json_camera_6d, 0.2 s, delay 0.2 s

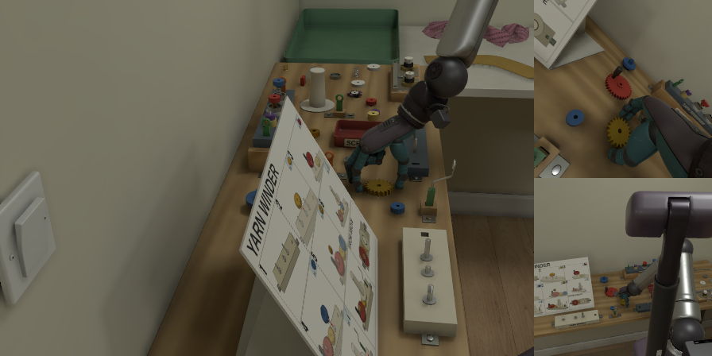R 215 10 1335, 3 88 48, -100 3 2, 62, tips 15 8 124, 24 86 125, 6 86 125, -10 40 66, -21 39 59. Base. Camera 673, -3 -88 -48
{"arm": {"position": [0.215, 0.010, 1.335], "rotation": [-0.001, 0.476, -0.879, -1.000, 0.027, 0.016], "gripper": 0.062, "thumb": [0.015, 0.008, 0.124], "index": [0.024, 0.086, 0.125], "middle": [0.006, 0.086, 0.125], "ring": [-0.010, 0.040, 0.066], "little": [-0.021, 0.039, 0.059]}, "base": [0.000, 0.000, 0.000]}

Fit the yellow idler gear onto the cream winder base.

{"arm": {"position": [0.216, 0.010, 1.336], "rotation": [-0.001, 0.477, -0.879, -0.999, 0.029, 0.017], "gripper": 0.060, "thumb": [0.015, 0.013, 0.124], "index": [0.024, 0.080, 0.125], "middle": [0.007, 0.081, 0.126], "ring": [-0.010, 0.040, 0.066], "little": [-0.021, 0.039, 0.059]}, "base": [0.000, 0.000, 0.000]}
